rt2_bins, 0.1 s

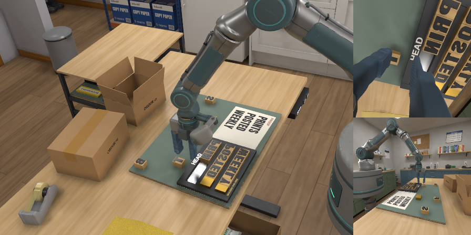R 608 -67 66, 0 0 -100, -95 30 0, 40. Base. Camera 362 856 982, 23 -75 -62, -97 -21 -10

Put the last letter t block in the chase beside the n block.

0 135 130 126 128 128 128 142 128 128 128
